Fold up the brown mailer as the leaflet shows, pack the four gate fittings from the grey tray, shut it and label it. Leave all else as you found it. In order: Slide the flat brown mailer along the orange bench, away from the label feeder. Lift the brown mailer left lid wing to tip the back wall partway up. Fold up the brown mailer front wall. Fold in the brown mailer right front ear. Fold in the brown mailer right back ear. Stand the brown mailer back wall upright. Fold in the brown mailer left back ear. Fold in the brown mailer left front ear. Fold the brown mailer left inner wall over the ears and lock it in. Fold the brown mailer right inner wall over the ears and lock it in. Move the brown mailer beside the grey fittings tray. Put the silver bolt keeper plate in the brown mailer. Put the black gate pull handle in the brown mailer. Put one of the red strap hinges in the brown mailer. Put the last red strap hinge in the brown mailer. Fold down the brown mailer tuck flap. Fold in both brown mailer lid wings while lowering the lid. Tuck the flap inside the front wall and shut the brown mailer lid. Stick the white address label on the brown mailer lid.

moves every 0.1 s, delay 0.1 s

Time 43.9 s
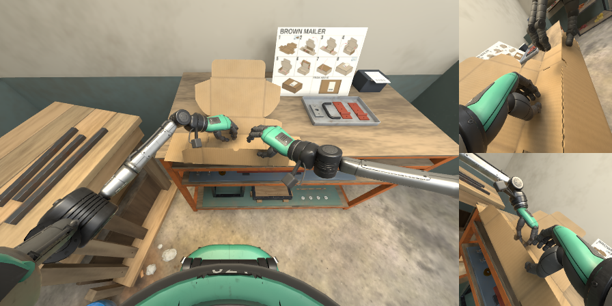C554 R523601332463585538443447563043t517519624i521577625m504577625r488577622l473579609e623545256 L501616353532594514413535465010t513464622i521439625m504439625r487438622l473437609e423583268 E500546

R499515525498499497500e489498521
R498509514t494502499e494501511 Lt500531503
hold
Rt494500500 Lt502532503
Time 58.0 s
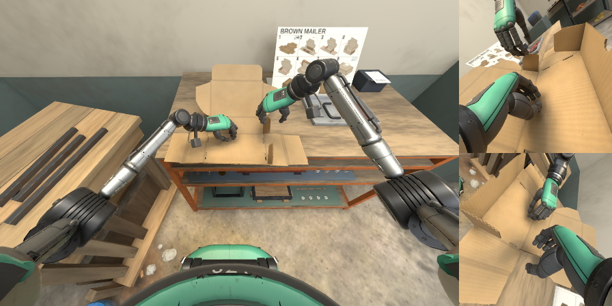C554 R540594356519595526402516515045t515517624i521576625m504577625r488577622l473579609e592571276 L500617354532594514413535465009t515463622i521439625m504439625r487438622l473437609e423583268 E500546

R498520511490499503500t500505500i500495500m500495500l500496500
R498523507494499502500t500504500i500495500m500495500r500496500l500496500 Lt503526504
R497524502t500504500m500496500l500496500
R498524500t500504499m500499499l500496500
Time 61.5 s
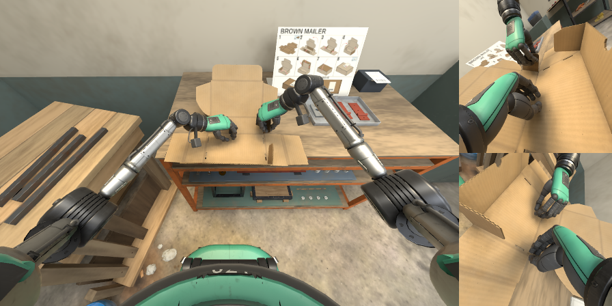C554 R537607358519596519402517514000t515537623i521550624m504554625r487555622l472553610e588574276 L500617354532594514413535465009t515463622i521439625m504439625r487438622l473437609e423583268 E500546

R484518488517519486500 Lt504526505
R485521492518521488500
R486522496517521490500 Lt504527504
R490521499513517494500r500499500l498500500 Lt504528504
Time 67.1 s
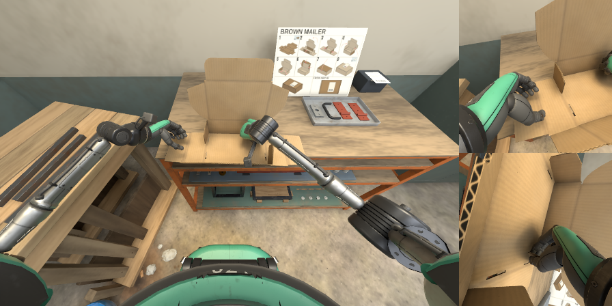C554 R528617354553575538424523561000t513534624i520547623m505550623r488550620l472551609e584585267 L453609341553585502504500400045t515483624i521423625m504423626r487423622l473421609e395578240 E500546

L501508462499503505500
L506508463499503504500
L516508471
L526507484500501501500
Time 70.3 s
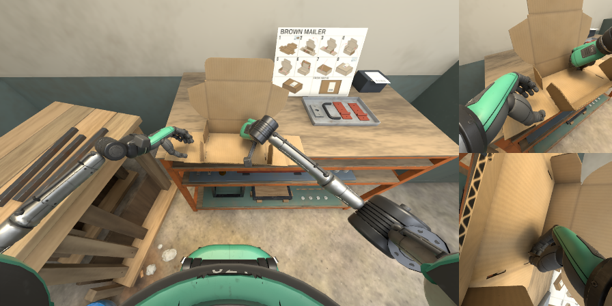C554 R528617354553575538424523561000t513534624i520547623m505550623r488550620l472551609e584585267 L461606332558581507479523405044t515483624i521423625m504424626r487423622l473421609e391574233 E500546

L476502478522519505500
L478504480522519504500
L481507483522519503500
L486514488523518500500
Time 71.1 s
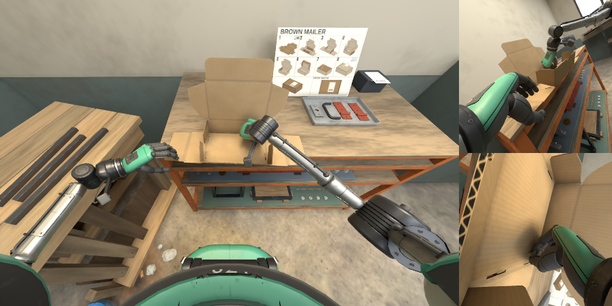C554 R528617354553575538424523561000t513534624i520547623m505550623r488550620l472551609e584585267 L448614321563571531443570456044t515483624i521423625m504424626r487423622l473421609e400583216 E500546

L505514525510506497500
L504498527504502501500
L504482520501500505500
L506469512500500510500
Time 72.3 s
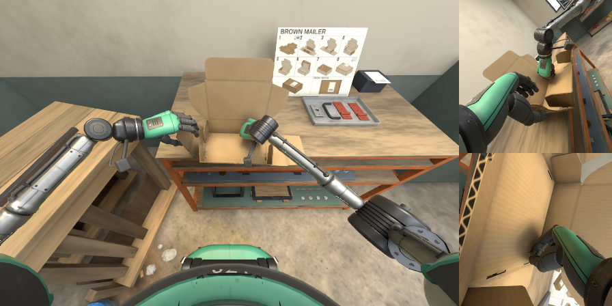C554 R528617354554575538424523561000t513534624i520547623m505550623r488550620l472551609e584585267 L469591332536587535416546471046t515485624i521423625m504424626r487423622l473421609e392575237 E500546

L547495501500499515500
L538499502500499512500
L521500502t500497500
hold
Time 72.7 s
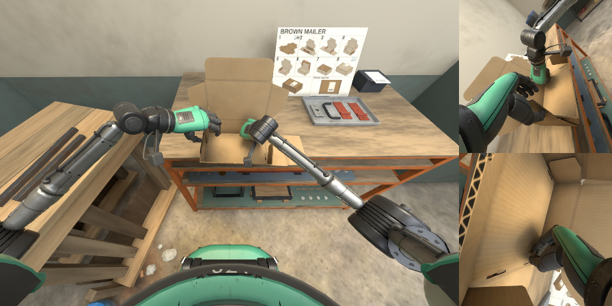C554 R528617354553575538424523561000t513534624i520547623m505550623r488550620l472551609e583585267 L484589332519591536409530470046t514484625i521423625m504424626r487423622l473421609e397575251 E500546

Lt501495500
Lt502495500
L497502503500500499500
L476504503499500492500
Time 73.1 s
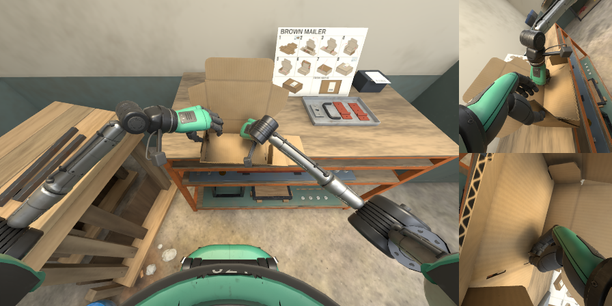C554 R528617354554575538424523561000t513534624i520547623m505550623r488550620l472551609e584585267 L484589332519591536409531471045t514484625i521423625m504424626r487423622l473421609e398576252 E500546

L454506501499500484500
L443510493499500481500t502497499e472486447
L446512484497499483500t502499499e481490446
L444504486491496486500
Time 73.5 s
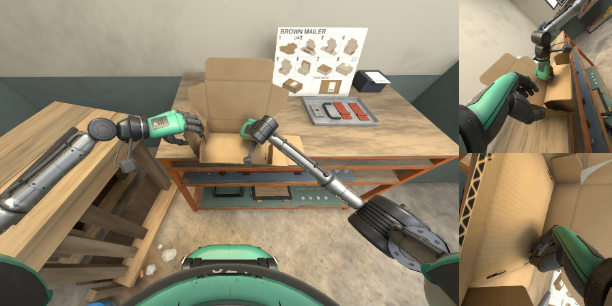C554 R529617354554575538424523561000t513534624i520547623m505550623r488550620l472551609e584585267 L468591329537586536417548471041t515480624i521423625m504424626r487423622l473421609e390572239 E500546

L439494495485492489500t500503500
L440491501480491489500t499503501
L447496502478490489500
L464508501476489488500
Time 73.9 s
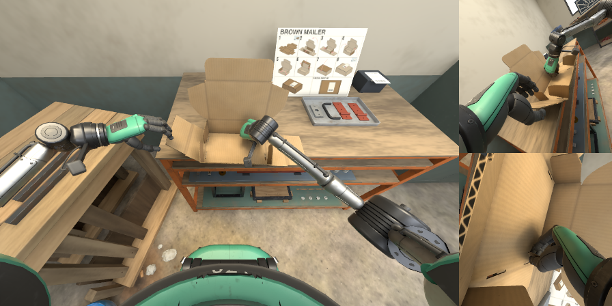C554 R528617354553575538424523561000t513534624i520547623m505550623r488550620l472551609e583585267 L445589325549584523430554452044t516482624i521423625m504424626r487423622l473421609e385567225 E500546

L479520500475488488500e496494497
L489528499474488488500
L491529499474488488500
L492529499474488487500
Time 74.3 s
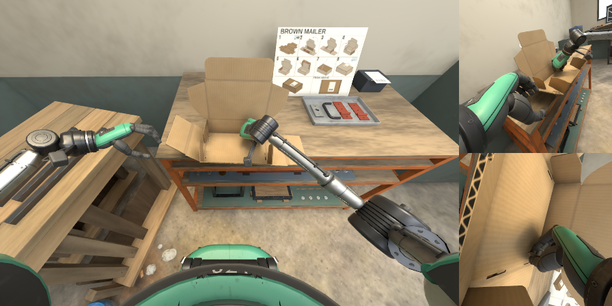C554 R528616354553575538424523561000t513534624i520547623m505550623r488550620l472551609e583585267 L437596323561579505449544426044t515483625i521423625m504424626r487423622l473421609e384565223 E500546

L493528499476489488500
L496519500485493493500
L498508502494497497500
hold
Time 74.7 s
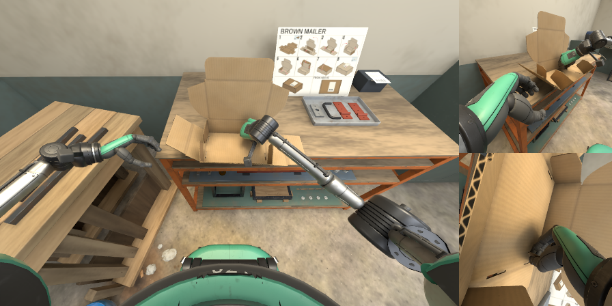C554 R528616354553575538424523561000t513534624i520547623m505550623r488550620l472551609e584585267 L435604321572569493464529411044t515483625i521423625m504424626r487423622l473421609e385566223 E500546

hold
L501501502500500501500
hold
hold
Lt500501500i500499501
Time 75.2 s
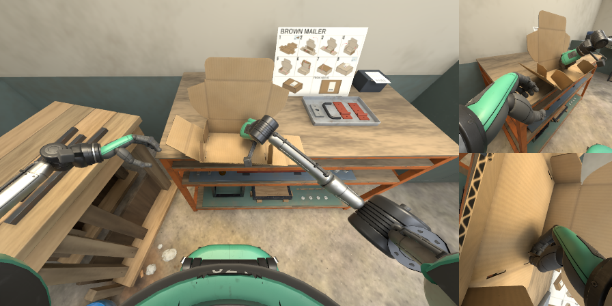C554 R528616354553575538424523561000t513534624i520547623m505550623r488550620l472551609e584585267 L435605321572569493465528411044t515483625i521423625m504424626r487423622l473421609e385566223 E500546

Lt499507501i500491502m500495501r500506498l500501500
Lt499518501i501485501m501485501r501522487l502516497
Lt500525499i502477499m502476500r502534468l506535482
Lt500522497i502479497m502476499r502529453l506538460
Lr502515462l503523458
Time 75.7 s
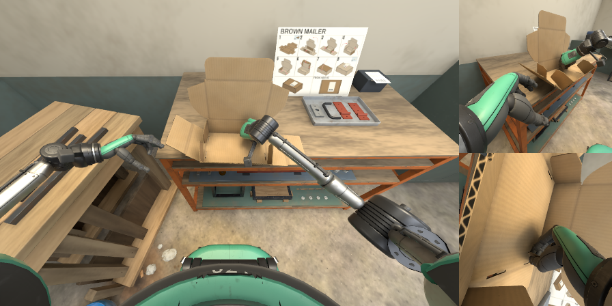C554 R528616354553575538424523561000t513534624i520547623m505550623r488550620l472551609e584585267 L435605321572569493465528411084t515503625i523403627m505405627r489452599l477448599e385566223 E500546

Ll501506471
Lr500500495l500499488
Lr500500498l501500497
Lr500500498l501500498
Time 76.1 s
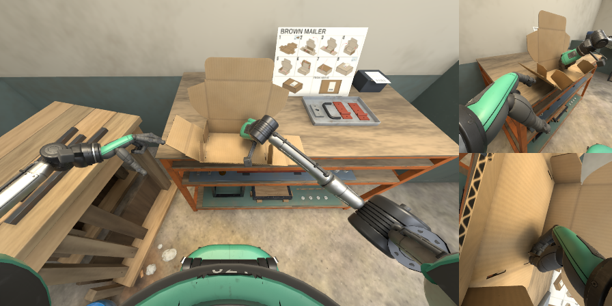C554 R528616354553575538424523561000t513534624i520547623m505550623r488550620l472551609e584585267 L435605321572569493465528411096t515512623i523394624m506394626r490460570l479462561e385566223 E500546

Lr500500498
Lr500500498
Lr500500498l500499499
hold
hold
Lr500499499
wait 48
R504517499 L511511503502501500500
R504518500 L521519504504502499500
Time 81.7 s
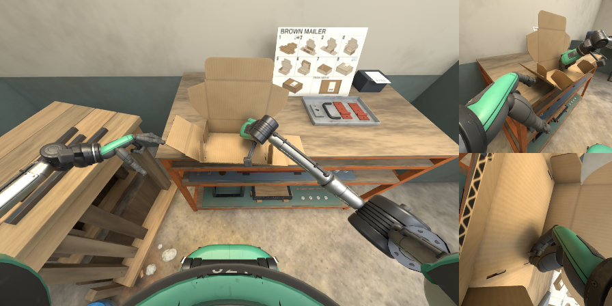C554 R528616354553575538424523561000t513534624i520547623m505550623r488550620l472551609e584585267 L435605321572569494465529411096t515512623i523394624m506394626r490460566l479461560e385566223 E500546

R504519500 L528513503502501500500
L527498503497497501500e496493503
L528484502491491504500
L529478501487485506500
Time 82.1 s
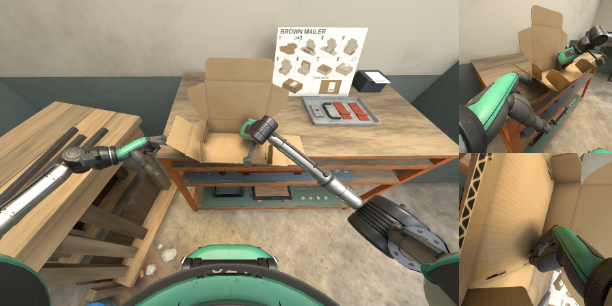C554 R528617354553575538424523561000t514534624i520546622m505550623r488550620l472551609e583585267 L445608322572569494465529411096t515512623i523394624m506394626r490460566l479461560e387570224 E500546

L526480500489484505500
L522485501492485504500
L519491501494487503500i501500500
L518491502496487502500
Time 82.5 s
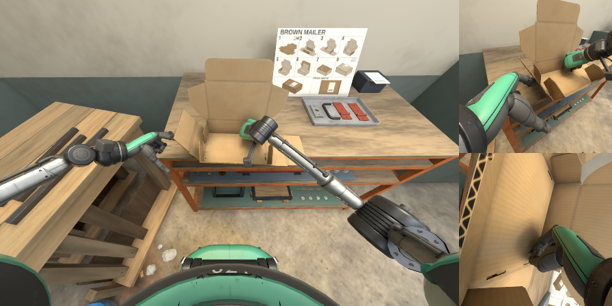C554 R528617354553575539424523561000t514534624i520546622m505550623r488550620l472551609e583585267 L455601322567574499483514402096t515512623i523394624m506394626r490460566l479461560e378551228 E500546

L517495503500488502500e501505499
L516498503504488502500e508529489
L514500504507488502500
L510500505507488502500
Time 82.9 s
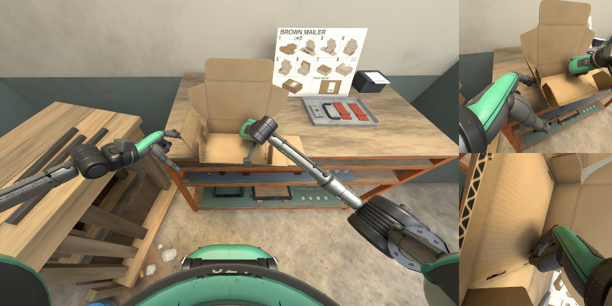C554 R528617354553575539424523561000t514534624i520546622m505550623r488550620l472551609e583585267 L461598322565575511499515401096t515512623i524395624m506394626r490460566l479461560e377550229 E500546

L505500505504492502500
L502501504
hold
hold
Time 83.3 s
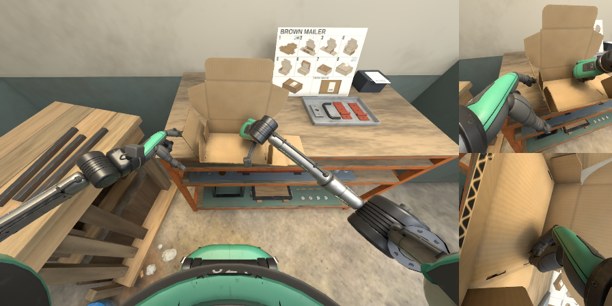C554 R528617354553575539424523561000t514534624i520546622m505550623r488550620l472551609e583585267 L463598323562576520507520402096t515512623i524395624m506394626r490460566l479461560e383563223 E500546

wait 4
Li500499499
hold
hold
Le494487507
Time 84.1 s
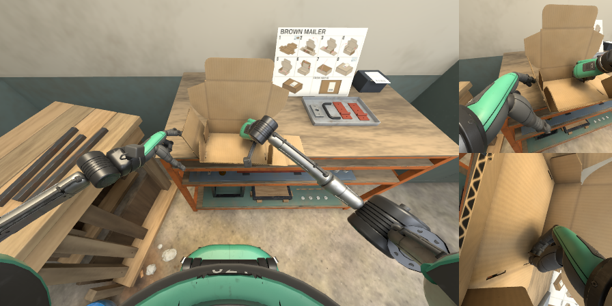C554 R528617354553575538424523561000t514534624i520546622m505550623r488550620l472551609e583585267 L463598323562576520507520402096t515512623i524394624m506394626r490460566l479461560e383563223 E500546

Le488475513
Le487470516
Li501500500e490474515
Li501501500e492476513
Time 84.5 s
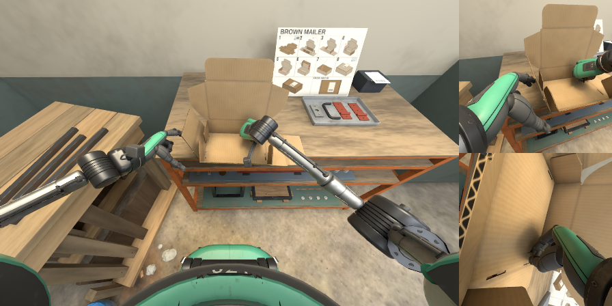C554 R528617354553575539424523561000t514534624i520546622m505550623r488550620l472551609e583585267 L463598323562576520507520402096t515512623i524394623m506394626r490460566l479461560e379556227 E500546

Le494478512
Li500503501e496481511
Li500504501e497486508
Li500506502
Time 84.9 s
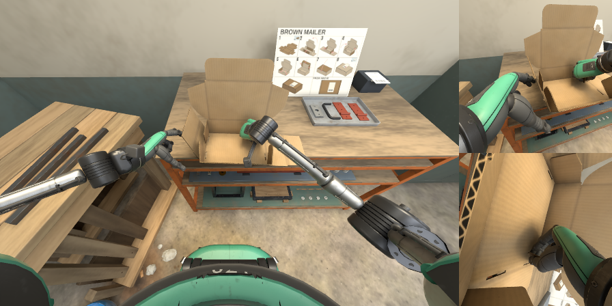C554 R528617354553575539424523561000t514534624i520546622m505550623r488550620l472551609e583585267 L463598323562576520507520402096t515512623i524395624m506394626r490460566l479461560e377547232 E500546

Li500506502
Li499506502
Li499506502
Li500505501
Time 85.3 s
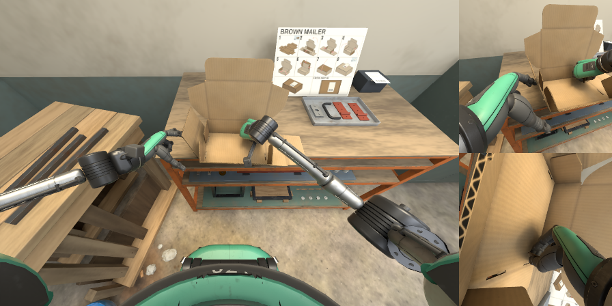C554 R528617354553575538424523561000t514534624i520546622m505550623r488550620l472551609e583585267 L463598323562576520507520402096t515512623i523402626m506394626r490460566l479461560e376545233 E500546

Li500504501
Li500502500
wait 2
Li501501501
Li501502501
Li501500500
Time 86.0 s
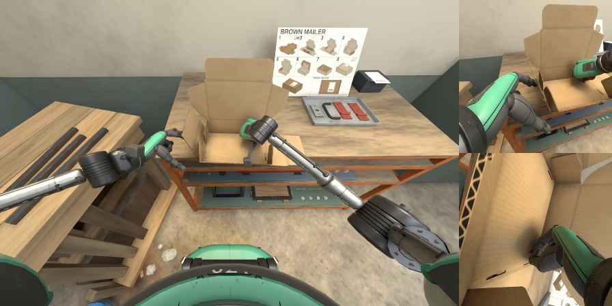C554 R528617354553575538424523561000t514534624i520546622m505550623r488550620l472551609e583585267 L463598323562576520507520402096t515512623i523405627m506394626r490460566l479461560e376545233 E500546

Li500498499
Li500496499
L504503502503497501500
L510505503510491504500e510536489
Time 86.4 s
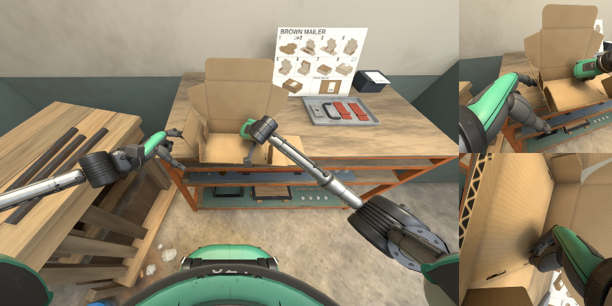C554 R528617354553575538424523561000t514534624i520546622m505550623r488550620l472551609e583585267 L463598323562576520507520402096t515512623i523404627m506394626r490460566l479461560e376545233 E500546

L514507504516486506500i501498499
L515508505519483506500
L514507506518483506500
L514505509514486505500
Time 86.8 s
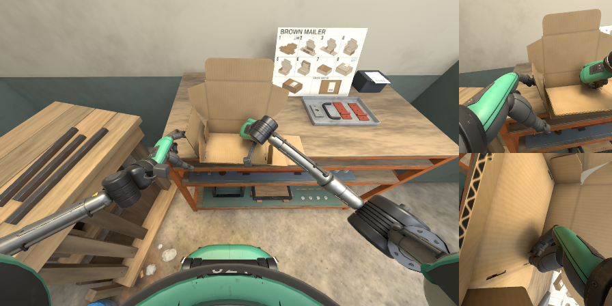C554 R528617354553575538424523561000t514534624i520546622m505550623r488550620l472551609e583585267 L467601325550573547522541412096t515512623i523402626m506394626r490460566l479461560e383564227 E500546

L512503513509490504500
L509501519502494502500i500501500
L507499522497497501500i500502501
L506498524495499501500i500502501
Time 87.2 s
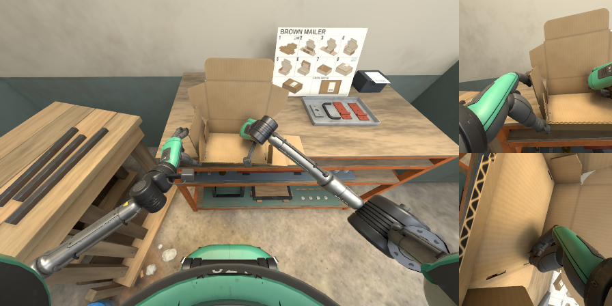C554 R528617354553575539424523561000t514534624i520546622m505550623r488550620l472551609e583585267 L471601330539570559531551420096t514513623i523402626m506394626r490460566l479461560e396581224 E500546

L505499520496499501500t501499501i500502501
Lt502499501i500503501
Lt503498501
Li501500500
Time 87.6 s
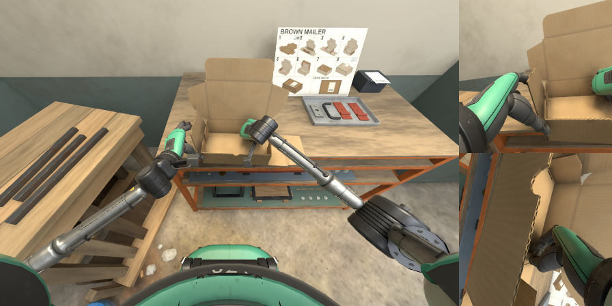C554 R528617354553575538424523561000t514534624i520546622m505550623r488550620l472551609e583585267 L472600335538573557532547418096t513514622i523405627m506394626r490460566l479461560e398583231 E500546

Lt504497501
L502501503499501501500i500498499
L507499502499507507500t504497501
L512497501498513515500t503497501
L515497503494517519500t502497501i501499500
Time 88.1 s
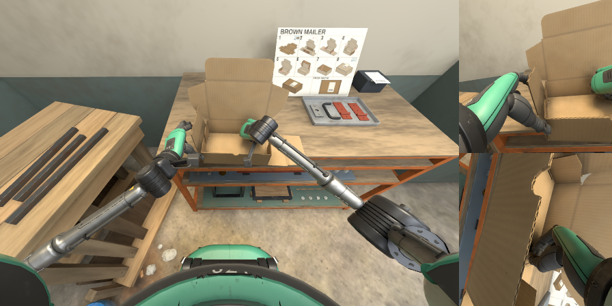C554 R528617354553575539424523561000t514534624i520546622m505550623r488550620l472551609e583585267 L473600335538575555527548417096t516513623i523404626m506394626r490460566l479461560e397582232 E500546

L516499506490516520500
L515503508487514521500t500498500
L515506507485512522500e509489544
L514509505484511522500t499499500i502501501
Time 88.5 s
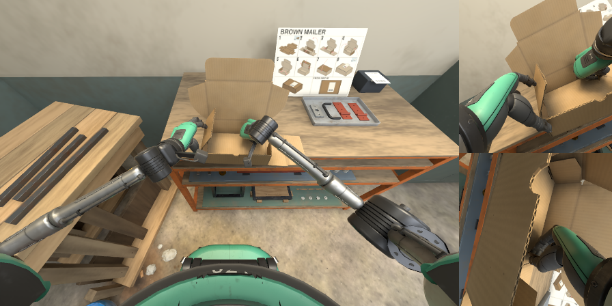C554 R528617354554575539424523561000t514534624i520546622m505550623r488550620l472551609e584585267 L478599336526588539497541409096t517511623i522403626m506394626r490460566l479461560e395576246 E500546

L512509502485510521500t499499500
L508506495485512517500t499500500i502501500
L504501490484514513500t499501500i502501500
L501500492488511508500t499502500i502500500
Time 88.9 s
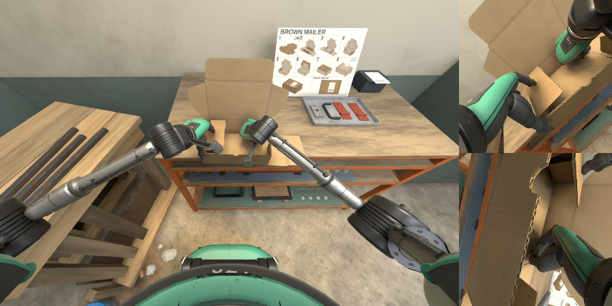C554 R528617354553575539424523561000t514534624i520546622m505550623r488550620l472551609e583585267 L481601335504598519474519405096t516510623i523401626m506394626r490460566l479461560e400573260 E500546

Li502498499
Li501496498
Li501495498
Li501493498m501501500
L500503503497505501500t500491501i500500499m501506500
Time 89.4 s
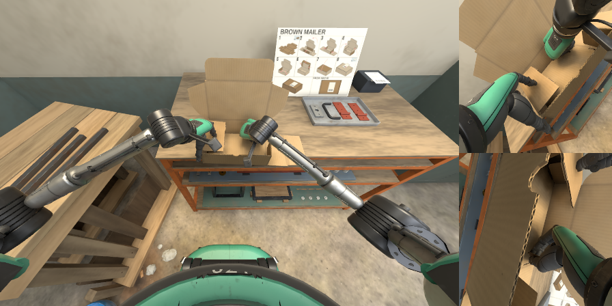C554 R528617354553575539424523561000t514534624i520546622m505550623r488550620l472551609e583585267 L481601332499600509464508407096t515512623i524401626m506393625r490460566l479461560e400570263 E500546

L498502505495515504500t500488501i500506499m500512500
L497502508493524507500t500487501i499511500m500513500
L496502509493528507500t500487500i500511500m500513501
L496502509494529505500t500487500i500512500m501514501
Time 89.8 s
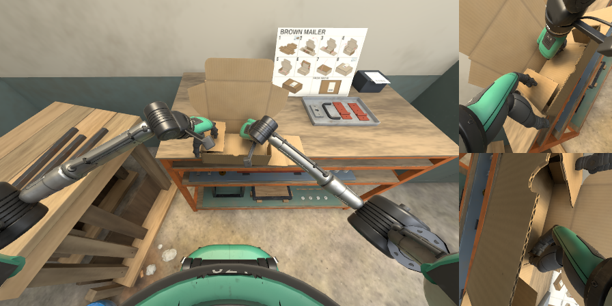C554 R528617354553575539424523561000t514534624i520546622m505550623r488550620l472551609e583585267 L480600333495600505448502415084t515501624i524406625m505399625r490460566l479461560e399567265 E500546

L495503509496530503500t500487500i500512500m501513501
L495505510498530501500t500493500i500511500m501512500
L494506511500530499500t500495500i500505500m501512500
L494506511501530497500t500497500i500505500m500510500
